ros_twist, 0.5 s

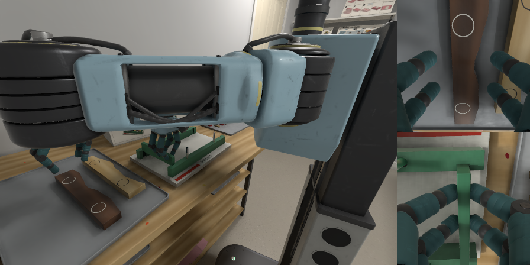R 387 99 78, 1 3 -100, 22 98 3, 5, tips 19 -10 130, 19 11 130, -19 11 130, -19 -10 130. L 563 299 108, 0 -1 -100, -18 -98 1, 51, tips 19 33 131, 19 -34 131, -19 -34 131, -19 34 131. Base. Camera 76 521 376, 38 -84 -39, -90 -43 4

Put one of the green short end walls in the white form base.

right_twist: {linear: {x: 0.001, y: 0.000, z: -0.036}, angular: {x: 0.00, y: 0.00, z: 0.00}}
right_gripper: {position: 0.000}
right_thumb: {thumb_x: 0.000, thumb_y: 0.000, thumb_z: 0.000}
right_index: {index_x: 0.000, index_y: 0.000, index_z: 0.000}
right_middle: {middle_x: 0.000, middle_y: 0.000, middle_z: 0.000}
right_ring: {ring_x: 0.000, ring_y: 0.000, ring_z: 0.000}
left_twist: {linear: {x: 0.000, y: 0.000, z: 0.000}, angular: {x: 0.00, y: 0.00, z: 0.00}}
left_gripper: {position: 0.051}
left_thumb: {thumb_x: 0.000, thumb_y: 0.000, thumb_z: 0.000}
left_index: {index_x: 0.000, index_y: 0.000, index_z: 0.000}
left_middle: {middle_x: 0.000, middle_y: 0.000, middle_z: 0.000}
left_ring: {ring_x: 0.000, ring_y: 0.000, ring_z: 0.000}
cmd_vel: {linear: {x: 0.000, y: 0.000}, angular: {z: 0.000}}
